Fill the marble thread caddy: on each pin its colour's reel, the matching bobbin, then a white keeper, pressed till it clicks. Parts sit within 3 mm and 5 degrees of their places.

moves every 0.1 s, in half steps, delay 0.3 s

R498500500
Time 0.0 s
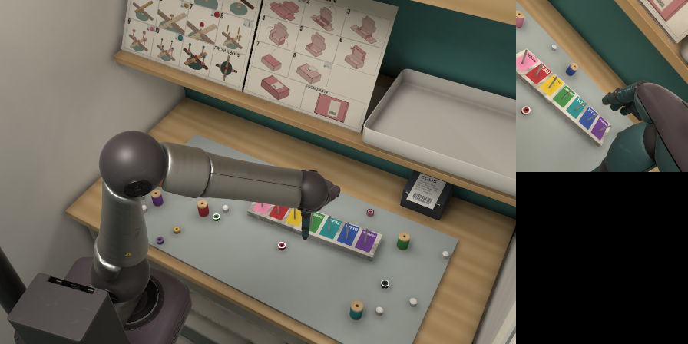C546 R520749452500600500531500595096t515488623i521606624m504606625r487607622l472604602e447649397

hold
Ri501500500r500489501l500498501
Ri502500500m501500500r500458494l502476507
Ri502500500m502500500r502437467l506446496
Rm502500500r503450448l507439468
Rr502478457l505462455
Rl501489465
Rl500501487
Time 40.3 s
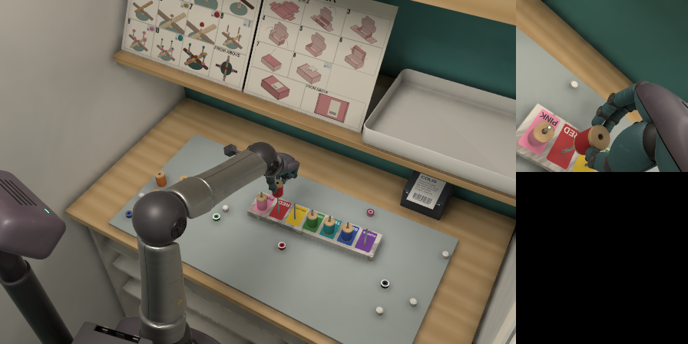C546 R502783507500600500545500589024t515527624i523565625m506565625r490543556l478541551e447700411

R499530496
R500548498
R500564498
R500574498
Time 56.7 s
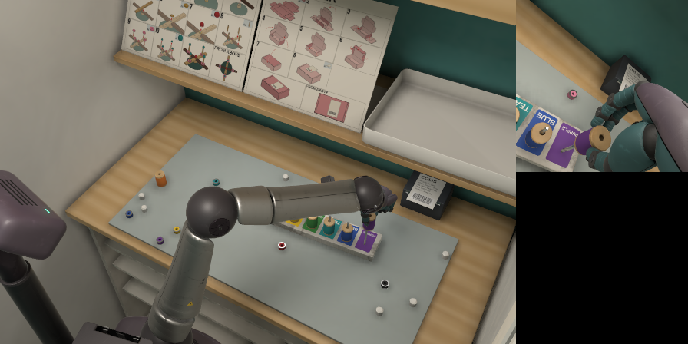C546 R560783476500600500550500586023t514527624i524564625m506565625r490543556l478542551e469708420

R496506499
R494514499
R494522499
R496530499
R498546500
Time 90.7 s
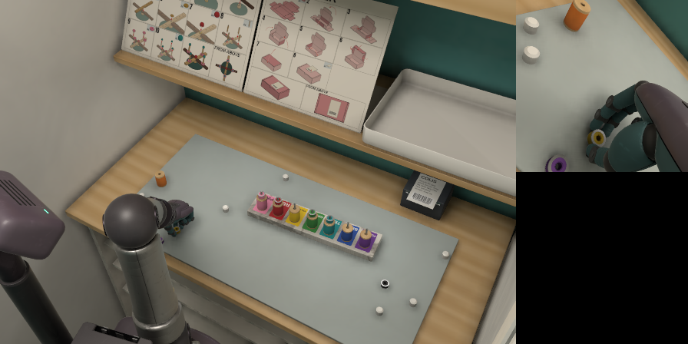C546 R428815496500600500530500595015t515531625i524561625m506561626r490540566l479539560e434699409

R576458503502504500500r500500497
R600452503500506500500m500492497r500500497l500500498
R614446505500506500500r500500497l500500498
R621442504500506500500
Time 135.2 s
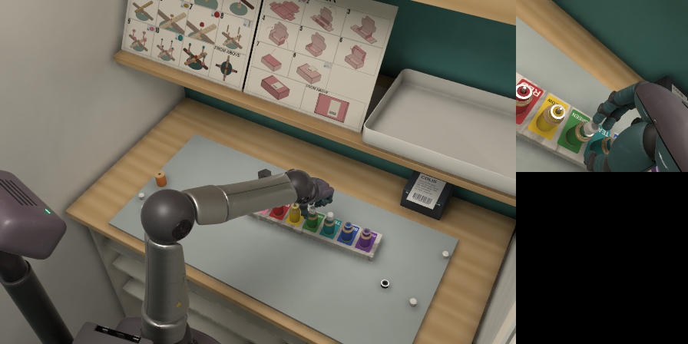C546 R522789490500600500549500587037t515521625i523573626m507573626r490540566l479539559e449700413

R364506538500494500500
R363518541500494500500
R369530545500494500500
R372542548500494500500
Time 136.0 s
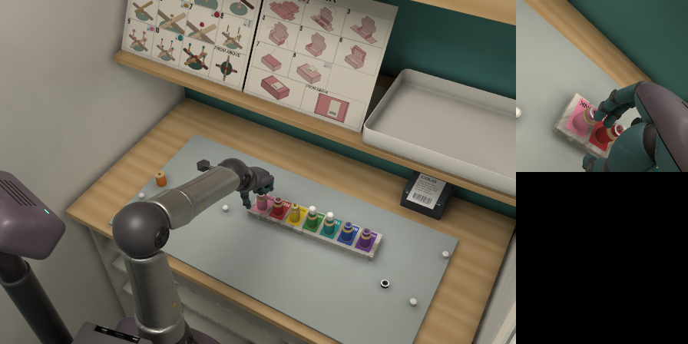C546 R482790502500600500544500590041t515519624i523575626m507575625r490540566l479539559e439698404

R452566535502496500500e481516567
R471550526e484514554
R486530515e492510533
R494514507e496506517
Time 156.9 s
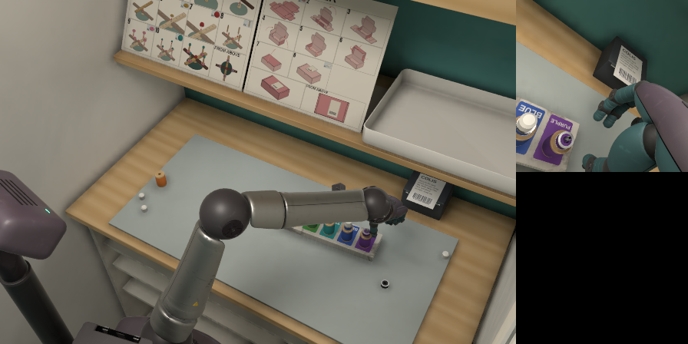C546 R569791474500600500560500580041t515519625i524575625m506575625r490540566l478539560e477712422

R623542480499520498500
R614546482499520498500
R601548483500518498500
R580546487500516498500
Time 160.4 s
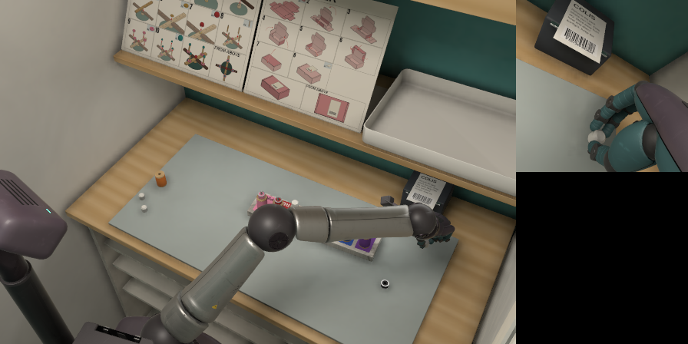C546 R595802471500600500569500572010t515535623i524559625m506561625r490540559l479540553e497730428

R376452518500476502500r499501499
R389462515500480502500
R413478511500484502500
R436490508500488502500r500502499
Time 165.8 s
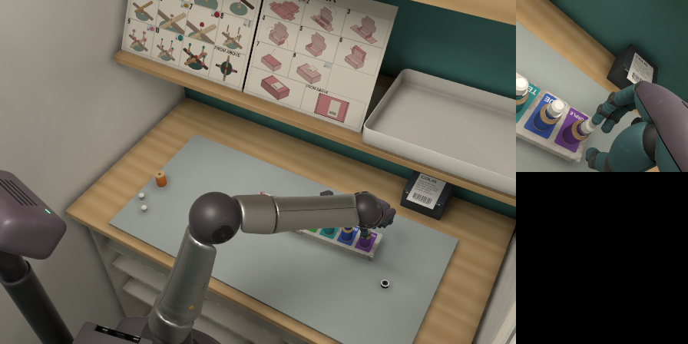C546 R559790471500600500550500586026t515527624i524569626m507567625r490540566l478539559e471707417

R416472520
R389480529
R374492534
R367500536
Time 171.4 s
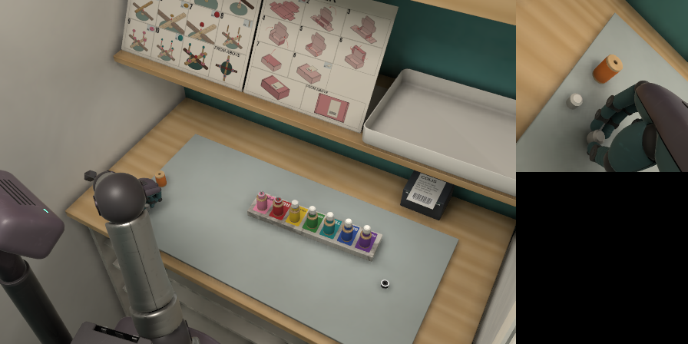C546 R406812516500600500550500587011t515534624i523560625m506559625r490540563l479539556e425705429

R630446484m500495498r500501497l500501498
R632448484500498500500
R632450484
R633452482r500501499l500501498
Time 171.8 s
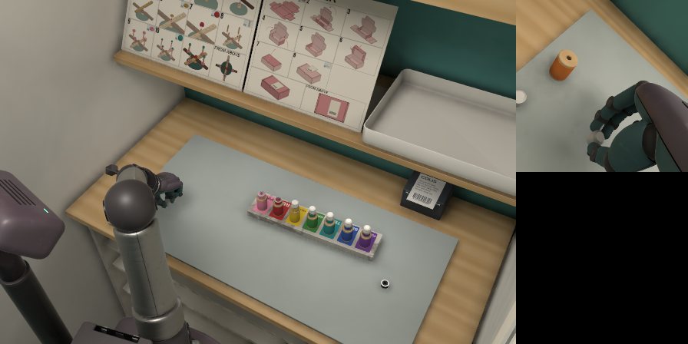C546 R423805514500600500549500587011t515533624i523559625m506558625r490540559l479540554e432701420

R633454482500498498500
R634456483
R636460483500496498500r499501499l500501500
R636462483
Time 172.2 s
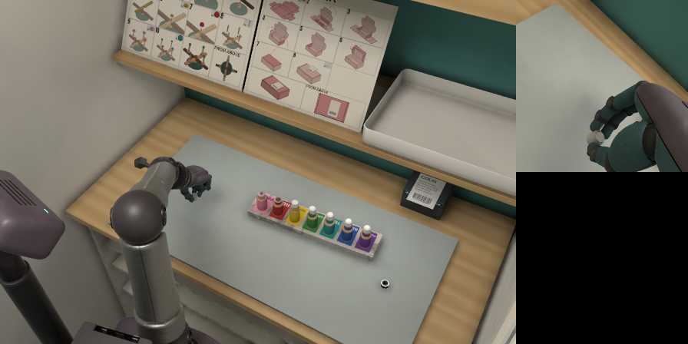C546 R445797512500600500548500588011t515533624i523559625m506558625r490541557l478541552e438699411

R637468481t500511496i500495498m500494497
R639476482t501512496i499494498
R638484484500498500500t501513496
R628494483
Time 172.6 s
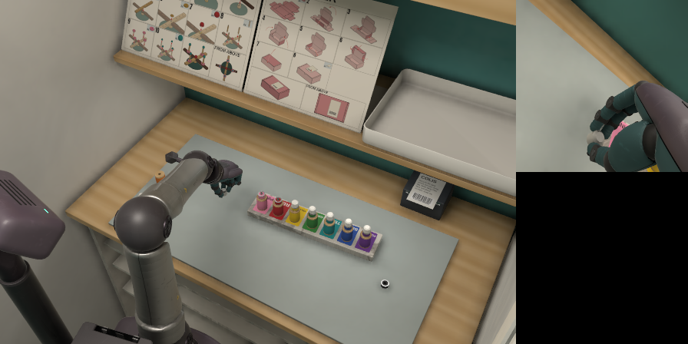C546 R466791510500600500547500588011t515533624i523559625m506558625r490542556l478542551e440698407

R613502486502496500500
R588508487m500493497
R564510492t500510497i499495498m500494497
R537508493500500498500t500509498m500495498
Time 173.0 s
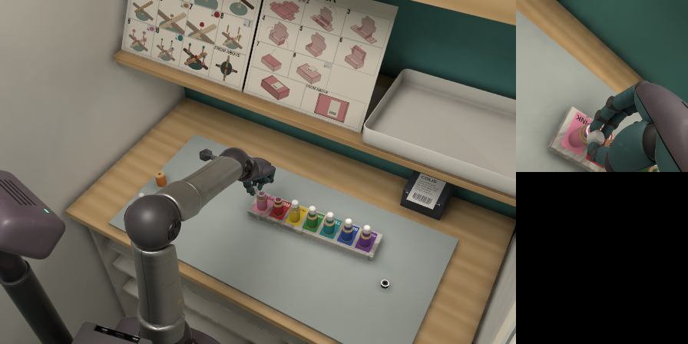C546 R488788508500600500546500589010t515534624i523559625m506558625r490543556l478542551e445699409

Rt500508498i500496499
hold
hold
hold
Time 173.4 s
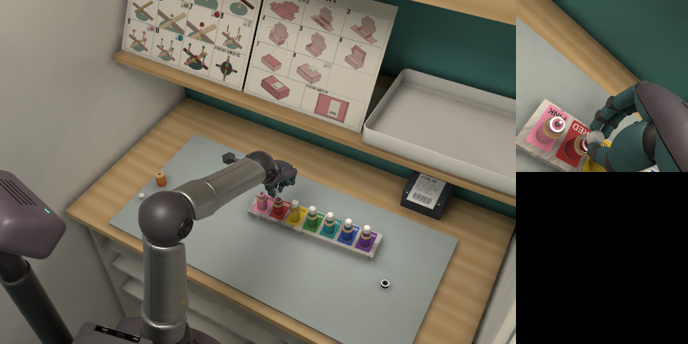C546 R501789506500600500545500589011t515533624i523559625m507558625r490543556l478542551e449700412

hold
R500498498
R500500498
R500506498501500494500
R500514498502500490500
R499520498
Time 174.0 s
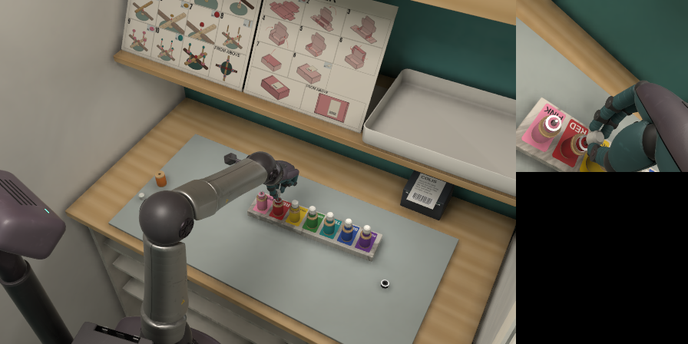C546 R501789506500600500545499589011t515533624i524559625m507558625r490543556l478542551e450700412

R499520498
R500518498
R501516496
Rt501509497
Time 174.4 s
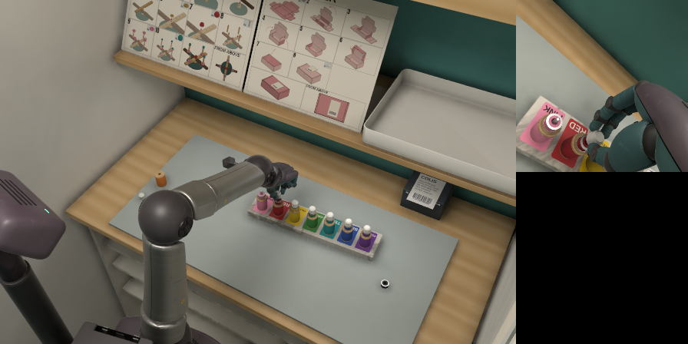C546 R501792506504600501545497589011t515533624i524559625m507558625r490543556l478542551e449700412

hold
hold
hold
hold
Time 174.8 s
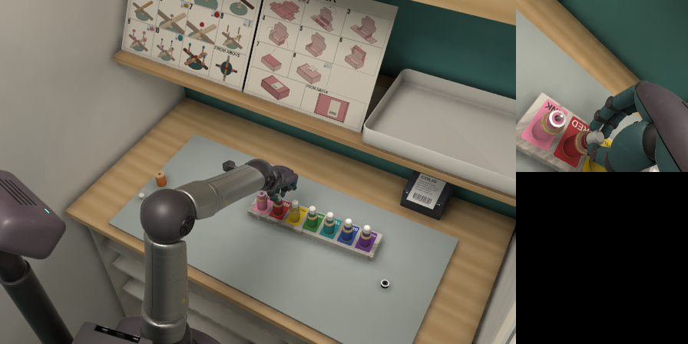C546 R502794506505600502545497589011t515533624i524559625m507558625r490543556l478542551e450700413

hold
R499502498
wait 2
R499500498t501507498m500496499
R499496498t500502500i500499500m500499500
R499488498t500499500i500501500m500501500
R499478498498500501500t500497500i500503500m500503500
R500472494499500504500t500495500i500505500m500505500
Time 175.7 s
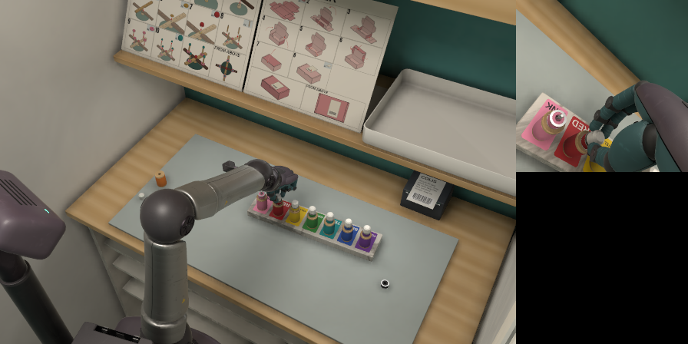C546 R501794506505600502545496589011t515533624i524559625m507559626r490543556l478542551e450700413

R499472487499498506500t500494500i500507500m500508499r500499502l501498503
R500480475499500506500t500497500i500505500m500505499r500498506l500499503
R498488467499500506500m500503500r500500505l500499504
R499498471499500504500r500500503l500499502
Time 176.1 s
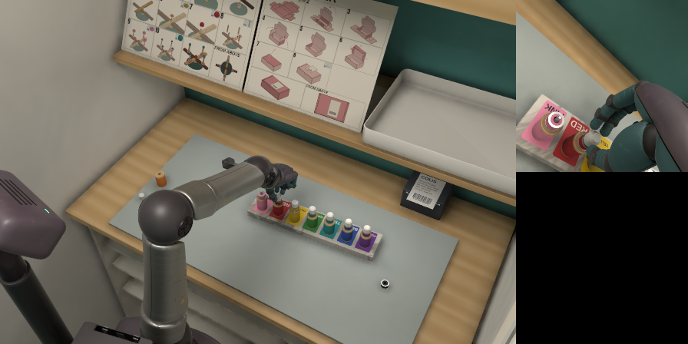C546 R501791506504600501545498589019t515529624i524563625m507563626r490542556l478542551e449700412

R499506481r500500502l501498504
R501520490r500500502l501499504
R501530496r500500502l501499503
R501536496r500500502
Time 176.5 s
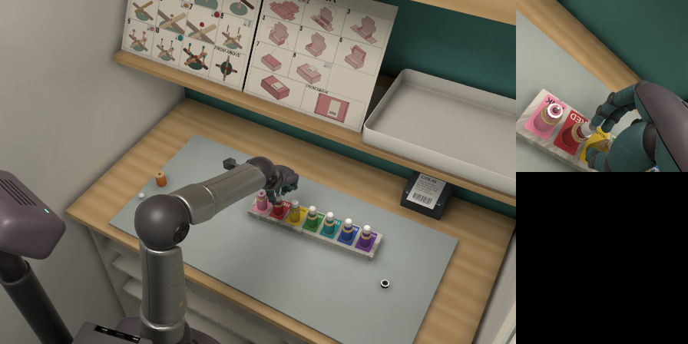C546 R501790501501600500545500589026t515527624i524567625m507567625r490541562l478540555e448699409

R500542494l500500501
R500538494i500503502r500500501
R498530491r500499501
R498510491i500505503
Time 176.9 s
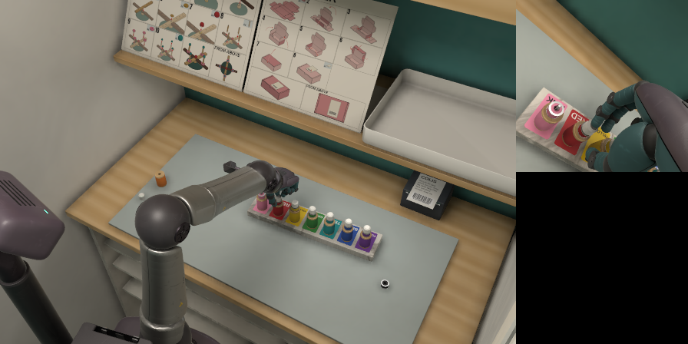C546 R501791502501600502545498589024t515527624i524564624m507567625r490541564l479539559e449699409

R498492491i500506503r500499501
R500490494i500506502
R501490496
R500492498
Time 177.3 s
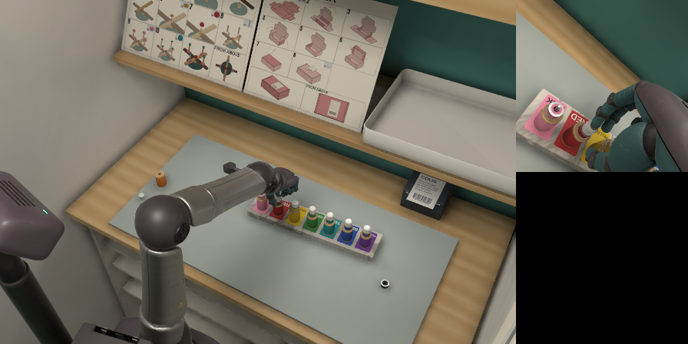C546 R501791501501600502545497589025t515527624i524565625m507567625r490540566l478539560e449699409

Ri500499500
Ri500497499
hold
hold
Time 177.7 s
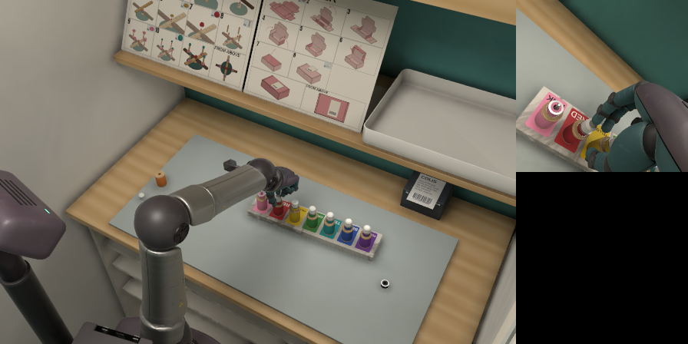C546 R501790501500600500545500589027t515527624i524570626m507567625r490540566l478539560e448699408

R481492503500498500500t500493500i500506500m499506500
R454486509500496500500t500492500i500508500m499507500
R420482515500494500500m500506500
R394484520500492500500
R377492522500492500500
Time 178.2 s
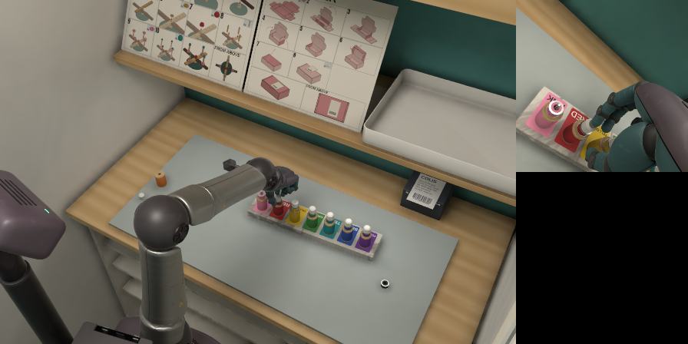C546 R501790501500600500545500589028t515525624i524568625m507569625r490540566l478539560e448699408

R365498525500492500500
R362506524500490500500
R357510525500490500500
R357514525500490502500
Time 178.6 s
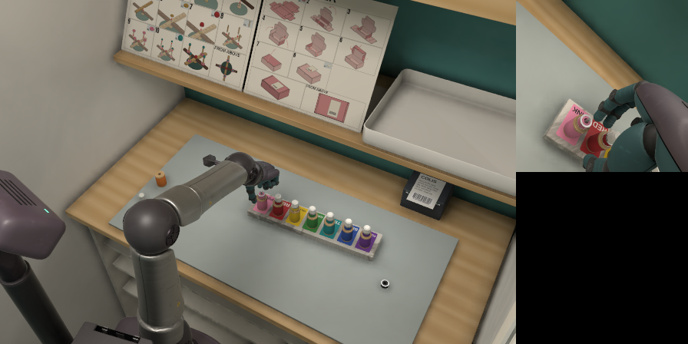C546 R486787504501600500541500591041t515519624i524575625m507575626r490540566l478539560e443698405

R359518526501490502500
R361522526501490502500
R361526528500490500500
R361528528500490500500
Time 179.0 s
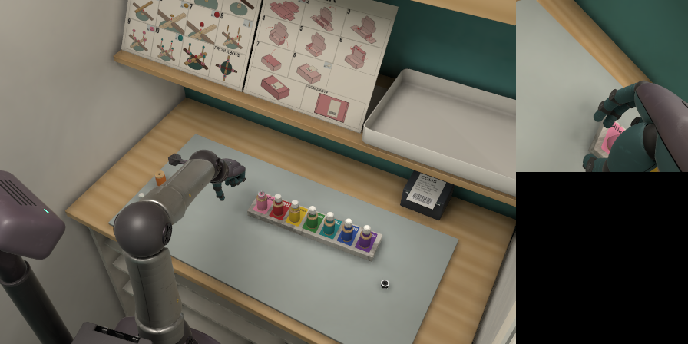C546 R463789509501600499537500593041t515519624i524575625m507575626r490540566l478539560e440698404

R363530529500490500500
R362532531501490502500
R364534533501490502500
R367538536501492502500
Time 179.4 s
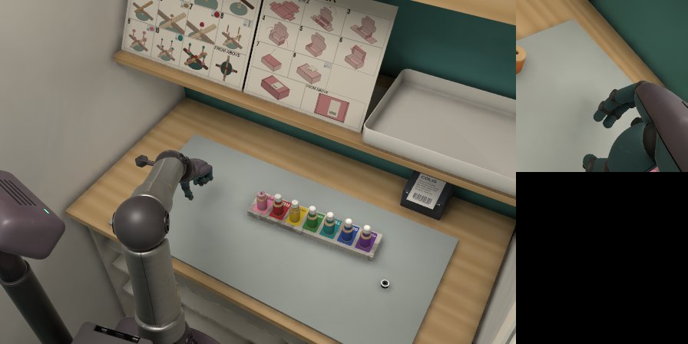C546 R440793514501600499531500595041t515519624i524575625m507575626r490540566l478539560e439699409

R371542537500492500500
R385546539500492500500
R403546539500492500500
R433542536502494500500
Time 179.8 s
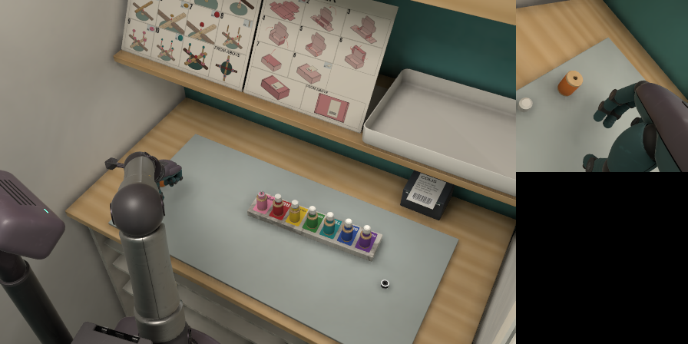C546 R418798519500600500526500597041t515519624i524575625m507575626r490540566l478539560e435701419

R459534531502494500500
R481522518
R492510508
hold
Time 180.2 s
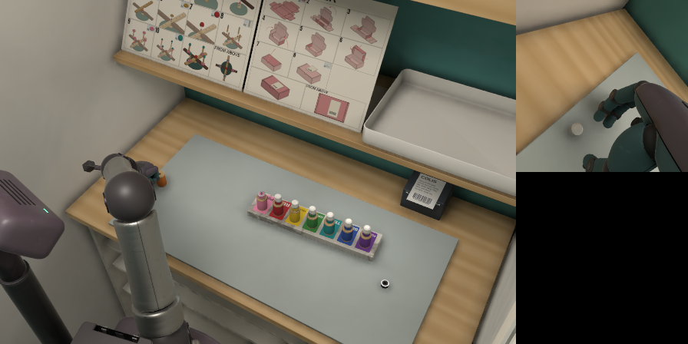C546 R401806526500600499522501598041t515519624i524575625m507575626r490540566l478539560e428706431

hold
hold
hold
hold
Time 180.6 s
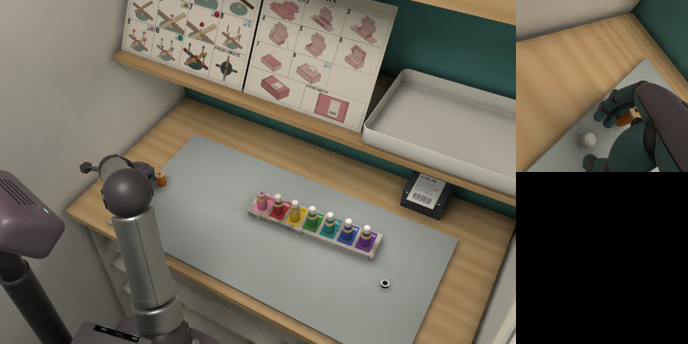C546 R398809529500600500520500598041t515519624i524575625m507575626r490540566l478539560e427707434

R502496499
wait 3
R503516497t500506500i500494500m500494500
R503532497500500502500t500512500i500488500m500488500
R503538497i500488500m500487500
R500528498t500510501i500489500m500489500
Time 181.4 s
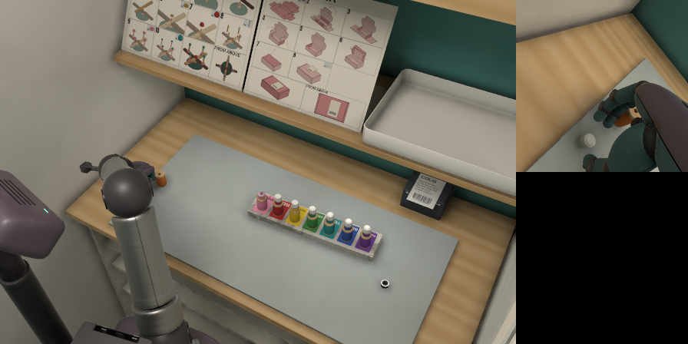C546 R398809529500600500520500598041t515519624i524575625m507574626r490540566l478539560e427707434

R500514498t500505501i500494500
Rt500503500i500496500
Rt501503498m500498499
R501500496t501508497i499496499m499496498r500501498l501500498
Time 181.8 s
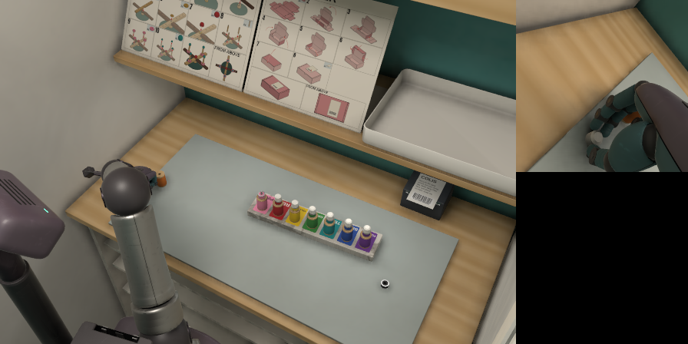C546 R398814529500600499520501598014t515531625i524560626m507560626r490540566l478539560e425709436

R505486489500502500500t501511496i499495498m499494497r500500497
R514470479t501513496i499494497r500500497l501501497
R539452469502506500500m500494497r500500497
R567442464502508500500t501513496i498493497r500500497l501500498
